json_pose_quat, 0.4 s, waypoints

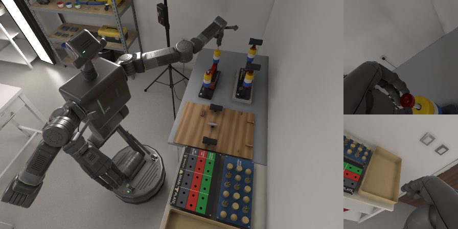R 381 -304 450, 0 0 -100, 100 0 0, 96, tips 15 -12 123, 21 106 124, 4 106 125, -13 107 122, -28 104 102. L 304 840 277, -1 0 -100, 34 -94 0, 12, tips 16 -27 124, 24 -59 126, 5 -49 123, -10 -43 56, -22 -42 51. Base. Camera 743 -406 1126, -36 50 -79, 84 53 -5
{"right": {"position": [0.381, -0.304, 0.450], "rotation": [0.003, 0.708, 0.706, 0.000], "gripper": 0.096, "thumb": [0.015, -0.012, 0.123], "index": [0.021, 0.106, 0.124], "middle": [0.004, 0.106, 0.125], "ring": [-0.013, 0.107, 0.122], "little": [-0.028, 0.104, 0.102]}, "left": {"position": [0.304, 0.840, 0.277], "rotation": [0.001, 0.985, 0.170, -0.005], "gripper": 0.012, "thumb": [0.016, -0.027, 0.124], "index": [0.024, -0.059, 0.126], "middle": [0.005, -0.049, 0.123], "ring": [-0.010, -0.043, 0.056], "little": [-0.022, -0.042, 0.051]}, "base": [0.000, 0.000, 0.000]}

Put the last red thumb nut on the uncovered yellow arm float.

{"right": {"position": [0.382, -0.306, 0.450], "rotation": [0.003, 0.708, 0.706, 0.001]}, "left": {"position": [0.306, 0.840, 0.273], "rotation": [-0.001, 0.985, 0.173, -0.003], "gripper": 0.000, "thumb": [0.019, -0.046, 0.119], "index": [0.020, -0.038, 0.117], "middle": [0.006, -0.053, 0.124], "ring": [-0.011, -0.043, 0.055]}}
